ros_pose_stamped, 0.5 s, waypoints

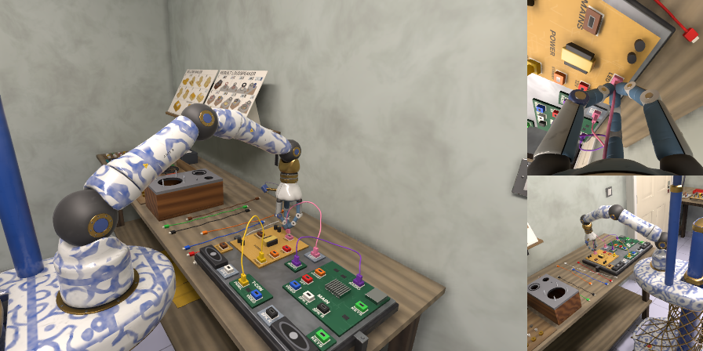R 635 32 101, -7 -12 -99, 100 -7 -6, 1, tips 0 -10 148, 9 4 147, -5 3 146. Base. Camera 17 -637 588, 57 75 -33, 80 -60 2
pose: {position: {x: 0.6353, y: 0.0318, z: 0.1006}, orientation: {x: 0.729, y: 0.681, z: -0.068, w: 0.021}}
gripper: {position: 0.0010}
thumb: {thumb_x: 0.0000, thumb_y: -0.0097, thumb_z: 0.1476}
index: {index_x: 0.0091, index_y: 0.0041, index_z: 0.1473}
middle: {middle_x: -0.0052, middle_y: 0.0029, middle_z: 0.1458}
base: {forward: 0.0000, left: 0.0000, turn_left: 0.000}

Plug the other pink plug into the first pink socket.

pose: {position: {x: 0.6353, y: 0.0318, z: 0.0966}, orientation: {x: 0.729, y: 0.680, z: -0.068, w: 0.021}}
gripper: {position: 0.0000}
thumb: {thumb_x: 0.0000, thumb_y: -0.0075, thumb_z: 0.1466}
index: {index_x: 0.0039, index_y: 0.0041, index_z: 0.1452}
middle: {middle_x: -0.0051, middle_y: 0.0026, middle_z: 0.1455}
base: {forward: -0.0001, left: 0.0000, turn_left: 0.000}
